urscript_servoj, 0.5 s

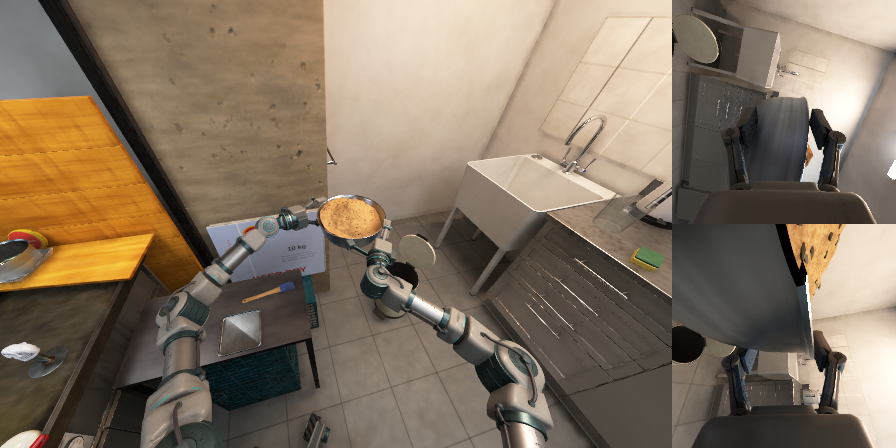R joints 85 9 -79 90 -1 -75 1, 687 81 1066, 99 11 -12, 13 -18 97, 67. L joints 68 54 -49 81 114 -27 61, 728 306 1065, 80 -59 -10, 20 11 97, 67. Torso joints 282. Base. Camera 131 43 1591, 69 25 -68, 35 -94 1
servoj([1.4852, 0.1547, -1.3828, 1.5773, -0.0234, -1.3042, 0.0130]) # right
rq_move(76) # right
servoj([1.1875, 0.9437, -0.8566, 1.4118, 1.9815, -0.4669, 1.0564]) # left
rq_move(77) # left
set_torso([0.282])
set_base([0.000, 0.000, 0.0000])

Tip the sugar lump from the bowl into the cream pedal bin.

servoj([1.4768, 0.1383, -1.3697, 1.5743, -0.0496, -1.2652, 0.0549]) # right
rq_move(101) # right
servoj([1.1849, 0.9195, -0.8492, 1.4267, 2.0081, -0.4585, 1.0726]) # left
rq_move(102) # left
set_torso([0.283])
set_base([0.109, -0.063, 0.0640])
